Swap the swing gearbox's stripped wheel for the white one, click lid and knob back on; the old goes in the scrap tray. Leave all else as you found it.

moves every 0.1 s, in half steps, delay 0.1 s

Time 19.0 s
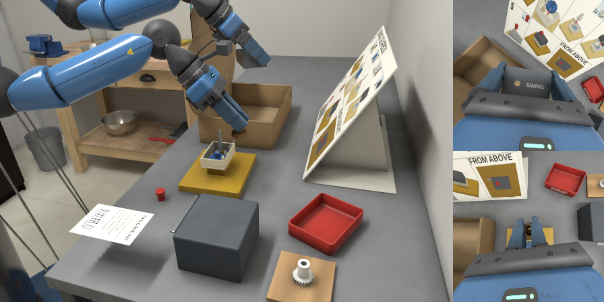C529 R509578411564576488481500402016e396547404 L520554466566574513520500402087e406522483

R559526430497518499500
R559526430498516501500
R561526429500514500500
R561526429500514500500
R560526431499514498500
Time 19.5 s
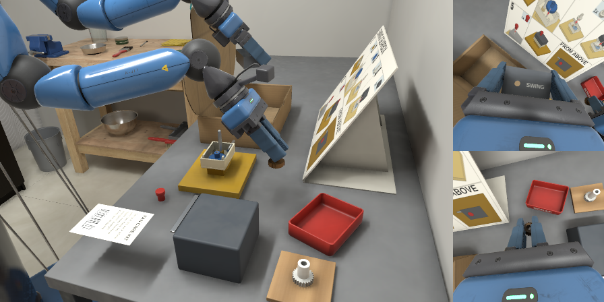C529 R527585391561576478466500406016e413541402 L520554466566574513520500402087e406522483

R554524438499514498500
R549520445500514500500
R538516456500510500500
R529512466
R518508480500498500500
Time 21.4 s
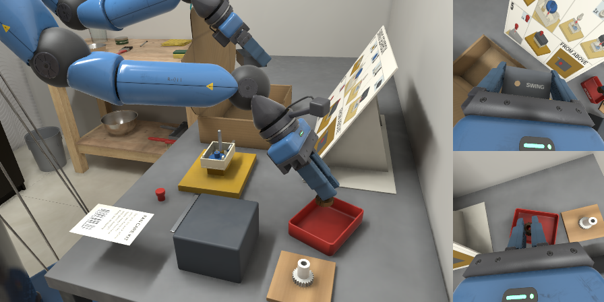C529 R542593374559576472458500409016e429532397 L520554466566574513520500402087e406522483

R496546491
R500546496
R500536500
R498520501500500500518
hold
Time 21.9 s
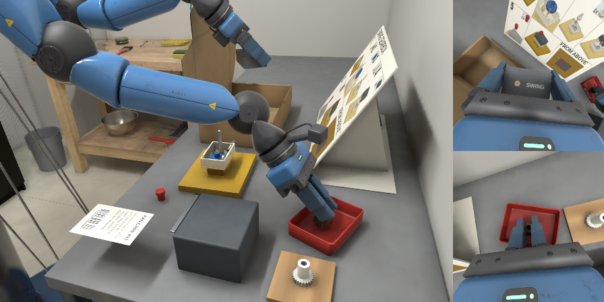C529 R542604373559576472458500409016e433529396 L520554466566574513520500402087e406522483

hold
hold
hold
R500500500
hold
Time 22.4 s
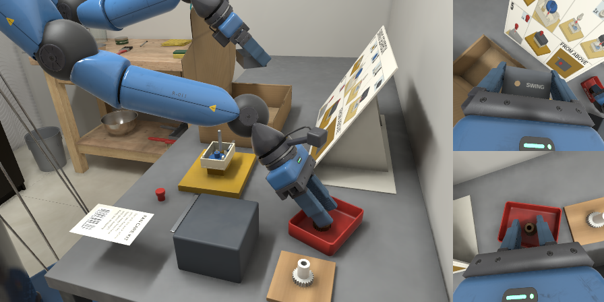C529 R542604373559576472458500409034e433529396 L520554466566574513520500402087e406522483

hold
hold
R497472499
R495448493500502500504
R481448471503508501500
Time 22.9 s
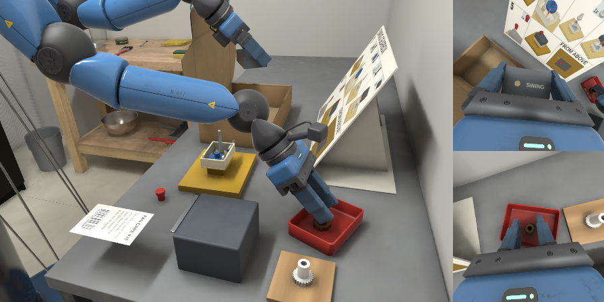C529 R541599372559576472457500410034e430531396 L520554466566574513520500402087e406522483

R467458447503516503500
R458474426502520506500
R454488417502522506500
R457496427504522505500
R465494441503522503500
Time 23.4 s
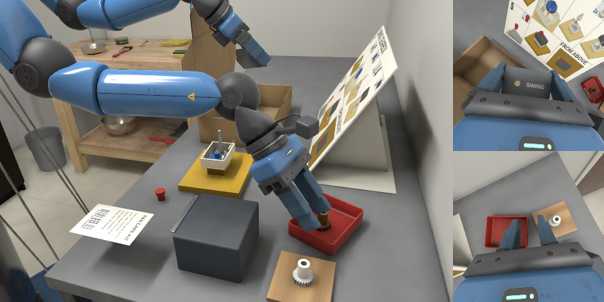C529 R530592354550579465442501419038e423535391 L520554465566574513520500402087e406522483

R471494451501514502500
R477496460
R485496474498498501500
R492498486500494500500
R498498494500494500500
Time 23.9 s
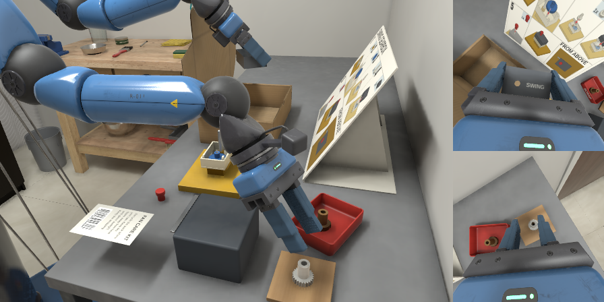C529 R525591344548580463439501421038e421537388 L520554466566574513520500402087e406522483

R499498498
hold
hold
hold
R501524493
R503548486501498502500
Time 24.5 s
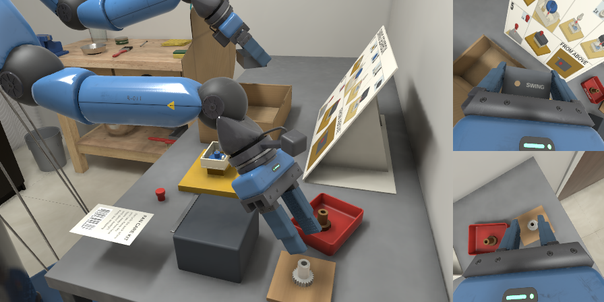C529 R525593344548580464440500420038e421536388 L520554466566574513520500402087e406522483

R505550487
R506542493
R506528498
R502516499
hold
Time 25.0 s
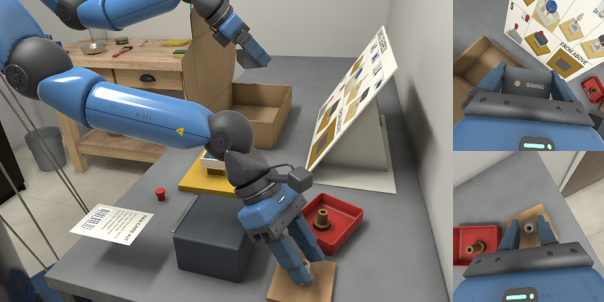C529 R527604342548580464440500420038e425533386 L520554466566574513520500402087e406522483

hold
R500498500500500500462
R500500500
hold
hold
hold
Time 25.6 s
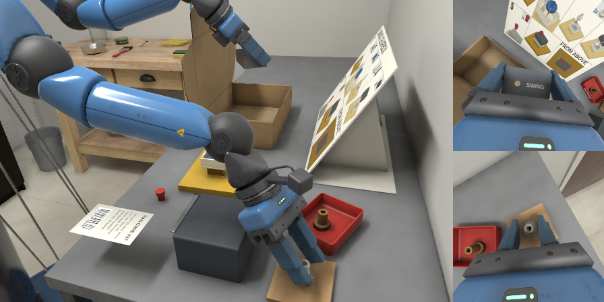C529 R527604342548580464440500420025e426533386 L520554466566574513520500402087e406522483

hold
hold
hold
R499470509
R500442522500496500500
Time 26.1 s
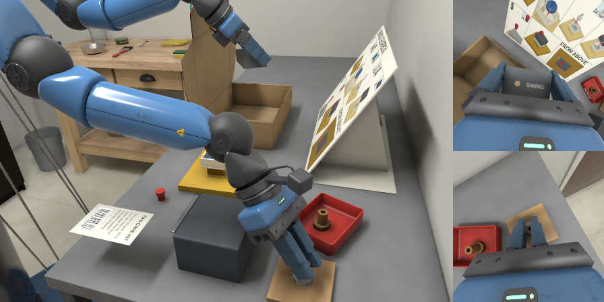C529 R527601342548580464440500420016e424534386 L520554466566574513520500402087e406522483

R501436549500492500500
R502444573500488500500
R500452587499484498500
R496456593500484500500
R489462593500484500500
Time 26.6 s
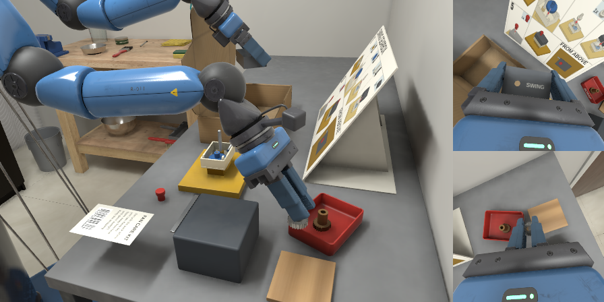C529 R526586362552580470450500413016e417539394 L520554466566574513520500402087e406522483

R484464591500484500500
R475466591500484500500
R471466592500482500500
R469470591500482500500
R466472590500482500500
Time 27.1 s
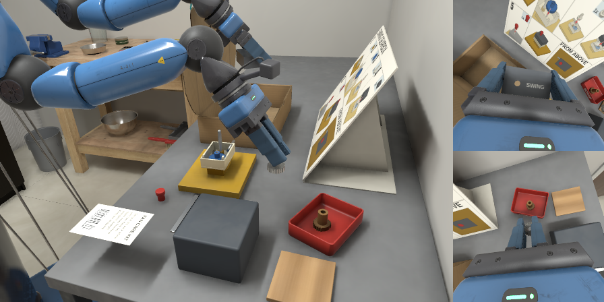C529 R520577387557580478465500406016e408543401 L520554466566574513520500402087e406522483

R462474592500482500500
R460476591500482500500
R456478588501480502500
R451480585501480502500
R443486582502480499500
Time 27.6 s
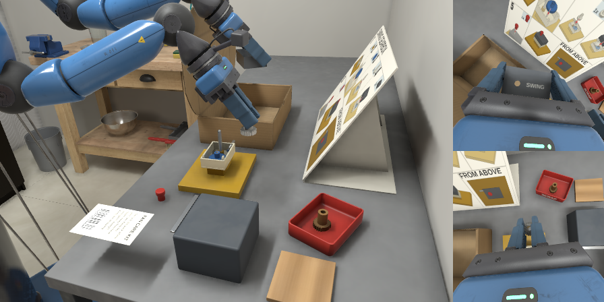C529 R508570412559580489482499402016e398546405 L520554466566574513520500402087e406522483

R439494577502482499500
R446508564500484500500
R459520547500486500500
R477526527
R489526511
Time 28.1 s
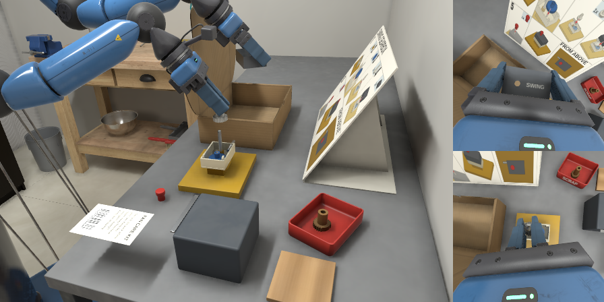C529 R495573427561579497495500400016e387548404 L520554466566574513520500402087e406522483

R499518503
R500512500
hold
hold
hold
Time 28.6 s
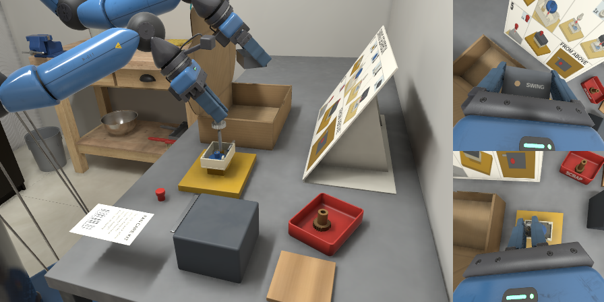C529 R495576427561580497495500400016e386548404 L520554466566574513520500402087e406522483

hold
hold
R499506498
R497512499
R498516501
R498518501
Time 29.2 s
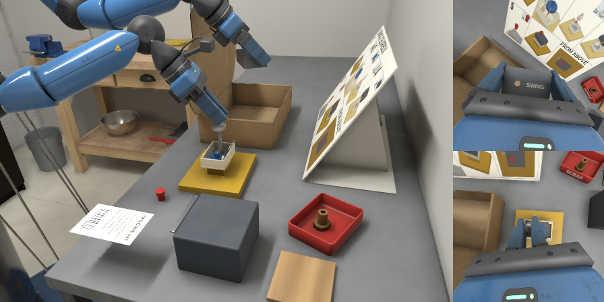C529 R495578427561580497495500400016e385548404 L520554466566574513520500402087e406522483

R500520500
R497524499
R498526501
R497532499
R497532499
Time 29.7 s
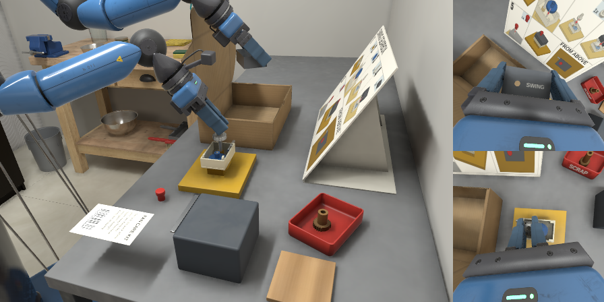C529 R495585427561579497495500400016e384548403 L520554466566574513520500402087e406522483

R497532499501500502500
R497526499
R497520499
R497512499
R497508499
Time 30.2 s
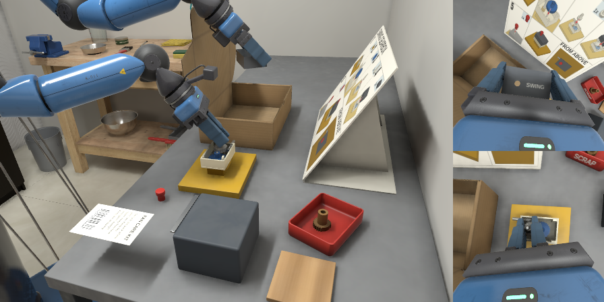C529 R495592427560580497495500400016e384548403 L520554466566574513520500402087e406522483

hold
hold
hold
R500500500500500500500
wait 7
R500500500500500500518
hold
hold
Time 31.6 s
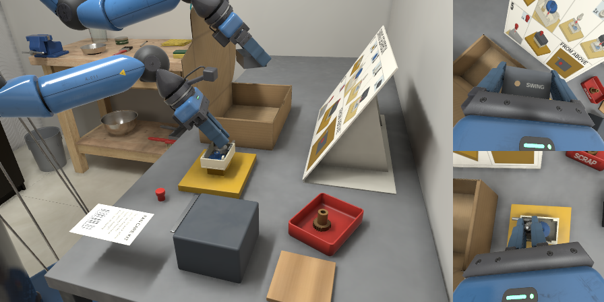C529 R495592427560580497495500400016e384548403 L520554466566574513520500402087e406522483

hold
hold
R500498500
R500492500
R498472501
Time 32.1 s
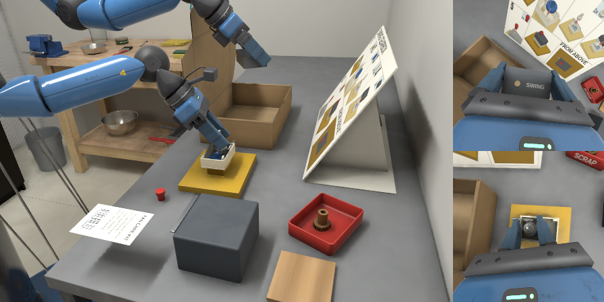C529 R495591427560580497495500400034e384548403 L520554466566574513520500402087e406522483

R496452500500500500508
R490442496
R479444485498504501500 L499502492500502500500
R453466465498508501500 L502514462500510500500
R430492451500512500500 L502528432500518500500
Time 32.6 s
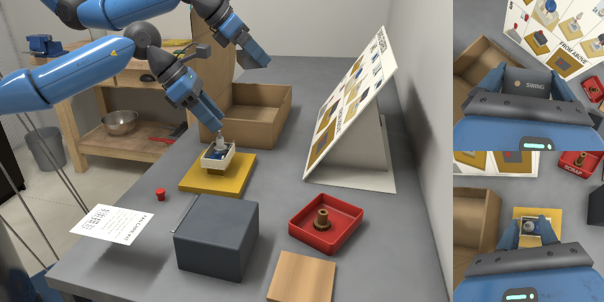C529 R489579424560580495492499400042e380549402 L520556462566574511517500401087e406521482

R422514444500514500500 L496536413500522500500
R422530444501514502500 L487540406499524498500
R426542447500514500500 L475542409499526498500
R431548453500516500500 L464544413500526500500
R440546460500518500500 L453542418498526501500
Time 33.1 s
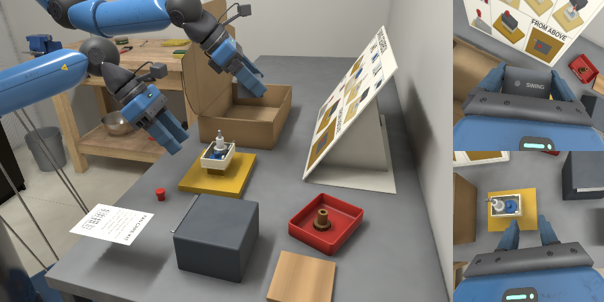C529 R469587409558580487478500402042e357546395 L515567438567574496494500400087e404521475

R451540466498516501500 L442538424498526501500
R461534475498510501500 L430530436500524500500
R470528480 L429526449500522500500
R479518487500498500500 L448538470500516500500
R490508496500494500500 L472550486498510501500
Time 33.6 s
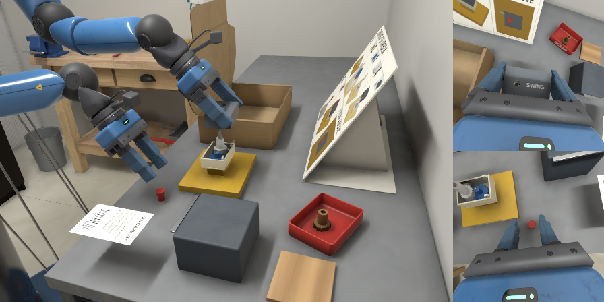C529 R459596402557580483471500404042e348543394 L499577422565574482473500404087e393529474

R497504499 L490554496
L500552500
L502538499
L500522500
L498512501
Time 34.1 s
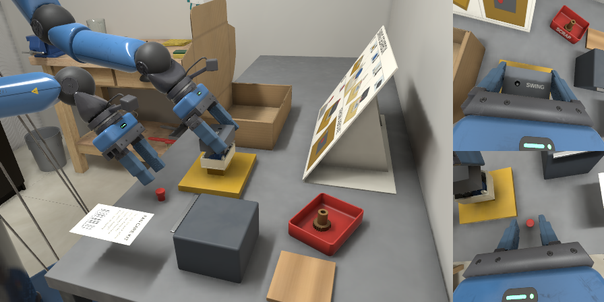C529 R459596402558580484473500404042e347543394 L498588421564574481472500404087e393529474

L498512501
hold
hold
hold
hold
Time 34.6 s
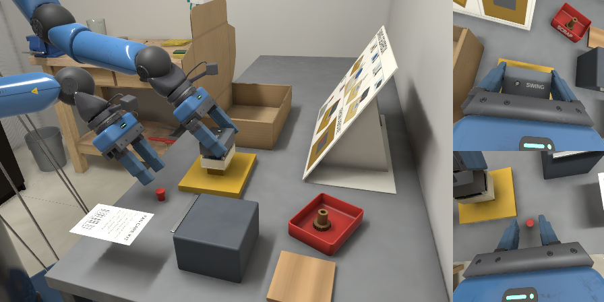C529 R459596402558580484473500404042e347543394 L498590421564574481472499404087e393529474

hold
hold
hold
L500502500
R499500498
hold
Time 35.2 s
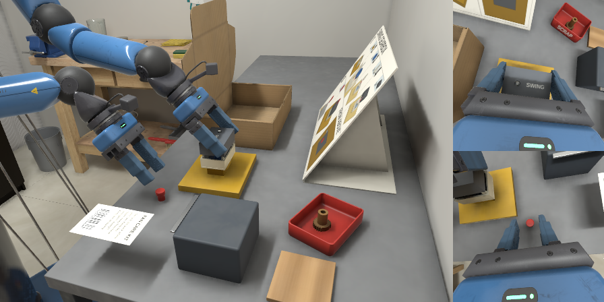C529 R459596402558580484473500404042e347543394 L498590421564574481472499404087e394529474

hold
hold
L499500498502500499500
hold
L498504501
L498508501500502500500
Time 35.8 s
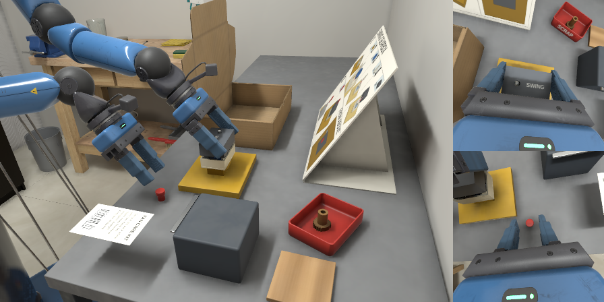C529 R458596402558580484473500404042e347543394 L497590421564574481472500404087e394529474

L500512500
R502504499 L500512500
R507524497 L500514500
R512544497502498499500 L498518501
R514548496 L498520501
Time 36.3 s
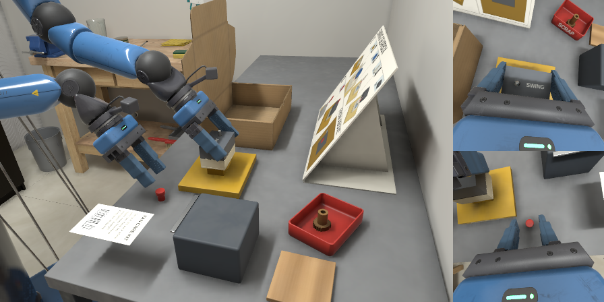C529 R459600402558580484473500404042e348544395 L497592421565574480471500404087e394528473

R514542496500500500500 L498518501
R512530497 L500508500
R507518497 L500498500
L500496500
L499494498
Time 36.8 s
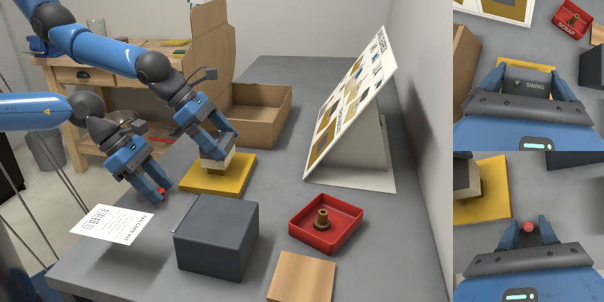C529 R462609401558580484474500403042e351545396 L497592421564574480471500404087e394529474

hold
R498500501500500500460
R500500500500500500460
R500500500500500500460
hold
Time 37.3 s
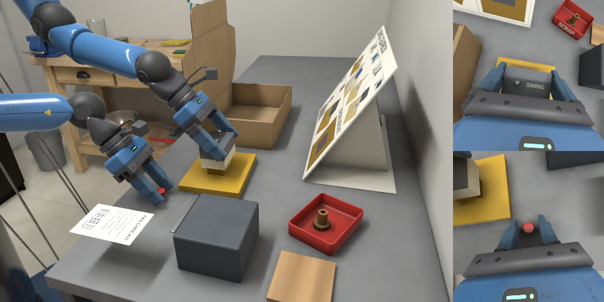C529 R462608401558580484474500403033e351545396 L497592421564574480471500404087e394529474

R497498499500500500474
hold
hold
hold
hold
hold
hold
hold
hold
hold
L498498501
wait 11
L498498501500500500510
hold
hold
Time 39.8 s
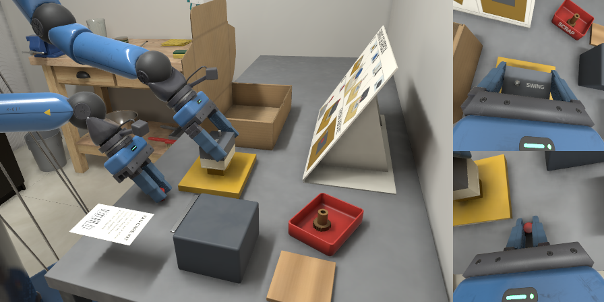C529 R462608401558580484474500403019e351545396 L497592421564574480471500404087e394528474

hold
L498498501
L500474500
L497446499
L486434502502500506500
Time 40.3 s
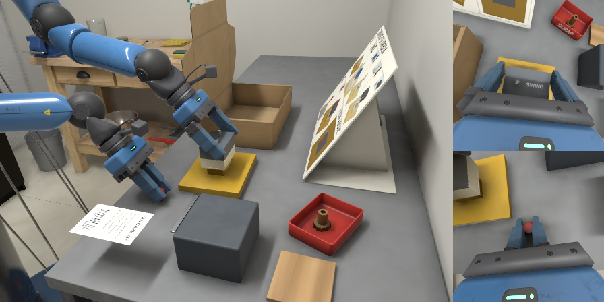C529 R462608401558580484474500403019e351545396 L497587421564574480471500404094e392530475

L470434506505498511500
L442444511504498516500
L416456516505500517500
L404462520504498516500
L402464524504496514500
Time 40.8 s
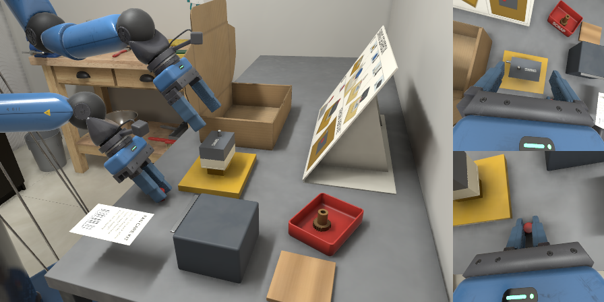C529 R462608401558580484474500403019e351545396 L482572424555582484471500404094e383537478

L405474533503494507500
L411484546502492504500
L420498564499486498500
L430512577499480492500
L442522585499476487500
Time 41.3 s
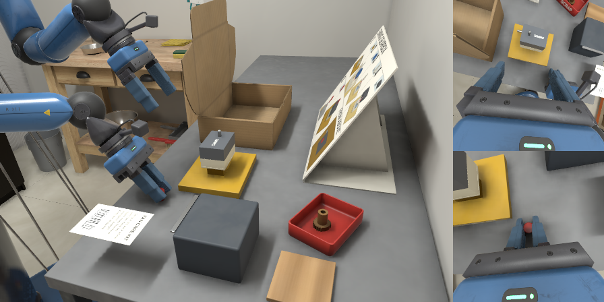C529 R462608401558580484474500403019e351545396 L458567437555583489480500402094e363546490

R501496502 L452528587499474483500
R502472506500498500500 L464528580499472483500
R508444514500496500500 L474526567500472485500
R518432534500490500500 L481522553501484491500
R529430553500484500500 L485520541501498497500
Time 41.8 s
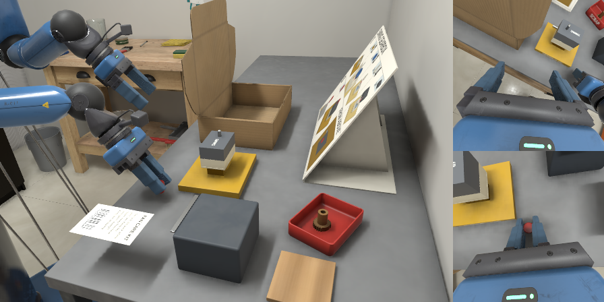C529 R463600403558580486476500403019e352545395 L447574458567574503504500400094e345549504

R537432563500482500500 L493512525
R541436563500482500500 L499504509500502500500
R551438559500484500500 L500500500
R559442553500486500500
R572450542
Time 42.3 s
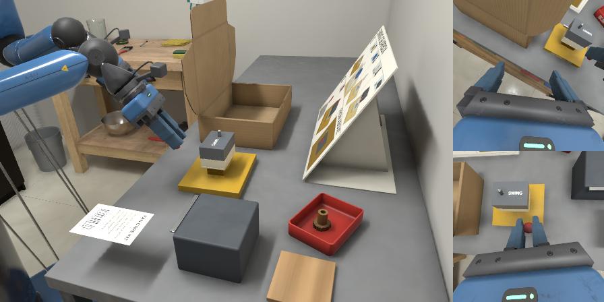C529 R475582420560580495492499400019e367548397 L446576462567574502503500400094e342549506

R580460531502496499500
R575478525
R562496518
R536508509
R512516504
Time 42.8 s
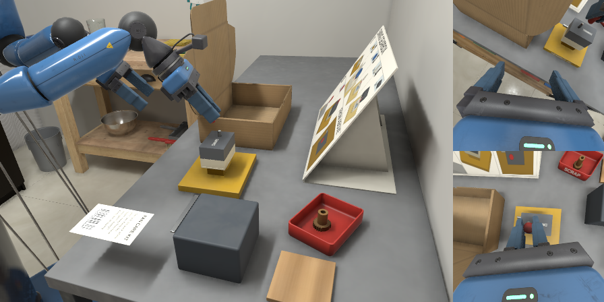C529 R494576427560580497495500400019e385548404 L446576462567574502503500400094e342549506

R500514500
R497508499
R500504500
hold
hold
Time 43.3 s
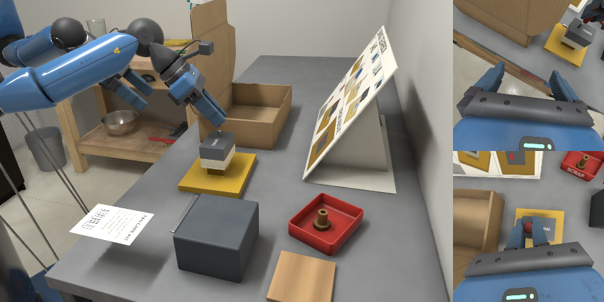C529 R494579427560580497495500400019e385548403 L446576462567574502503500400094e342549506

hold
hold
R499504498
R502510499498500501500
R502514499
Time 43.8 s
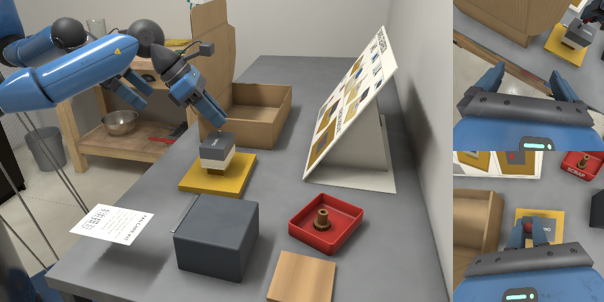C529 R494580427560580497495500400019e385548404 L446576462567574502503500400094e342549506

R502514499
R500514500
R498514501
R498516501
R499516498
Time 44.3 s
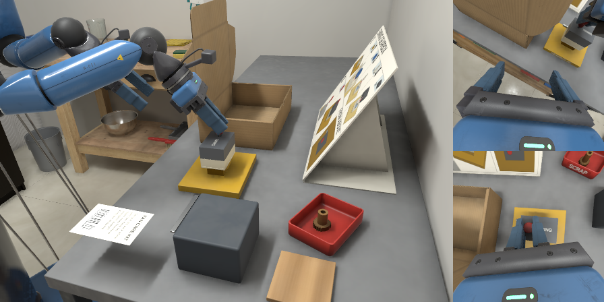C529 R495584427561579496495499400019e384548403 L446576462567574502503500400094e342549506

R497518499
R497522499
hold
hold
R497508499
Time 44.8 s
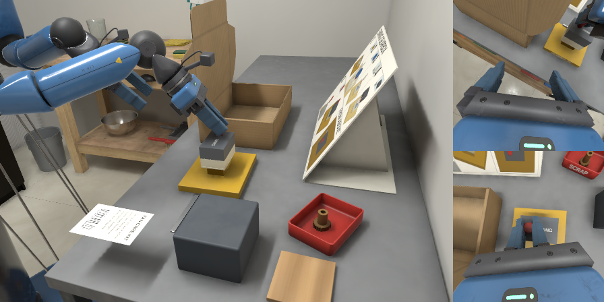C529 R495584427562579497495500400019e384548403 L445576462567574502503500400094e342548506

R497498499
R497494499
hold
hold
R496498500
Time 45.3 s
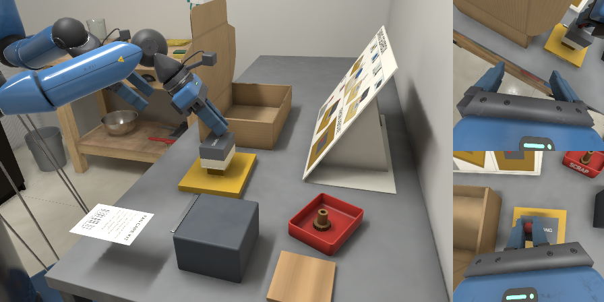C529 R495584427560580497495499400019e384548403 L446576462567574502503500400094e342549506

hold
hold
hold
R496498500500500500523
hold
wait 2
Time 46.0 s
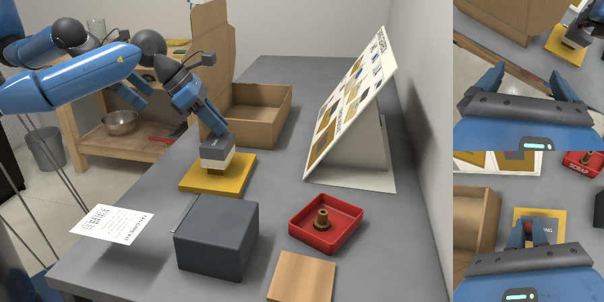C529 R495584427560580497495499400019e384548403 L446576462567574502503500400094e342549506

hold
hold
R500496500
R496476495
R488450488500502500500
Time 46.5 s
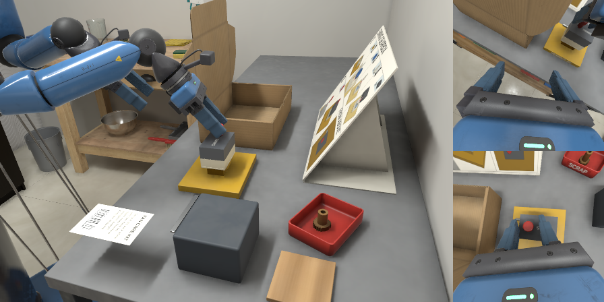C529 R494582427560580497495500400042e384548403 L446576462567574502503500400094e342549506

R465444478500504500500
R441450473500506500500
R435456490500498500500
R446460516500488500500
R462468529
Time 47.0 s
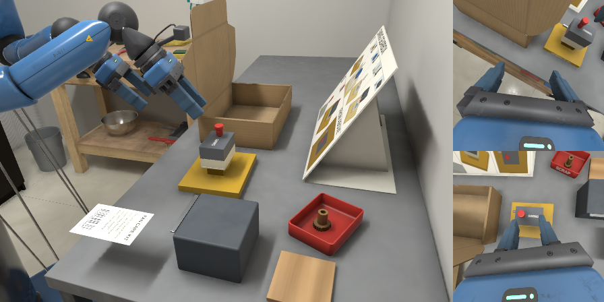C529 R481568424561579498497500400042e375549400 L446576462567574502503500400094e342549506

R474476526499502503500
R487488516
R496496506500502500500
R498500501
hold
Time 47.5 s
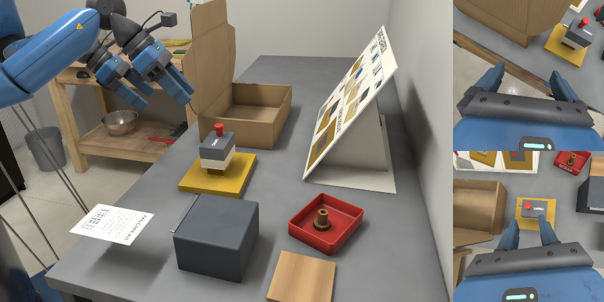C529 R477565428560580497495499400042e374549400 L446576462567574502503500400094e342549506

hold
hold
hold
hold
hold
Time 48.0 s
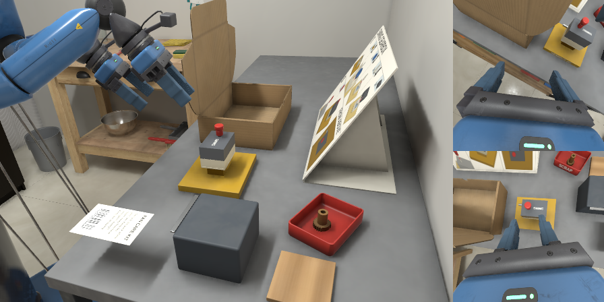C529 R477565428560580497495499400042e374549400 L446576462567574502503500400094e342549506

hold
hold
hold
hold
hold
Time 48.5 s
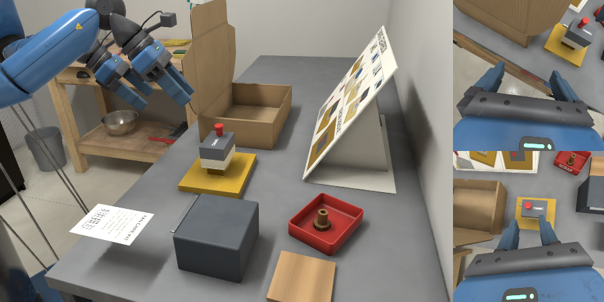C529 R477565428560580497495499400042e374549400 L446576462567574502503500400094e342549506

hold
hold
hold
hold
hold
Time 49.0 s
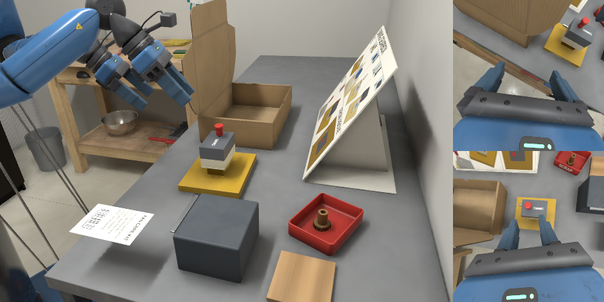C529 R477565428560580497495499400042e374549400 L446576462567574502503500400094e342549506

done
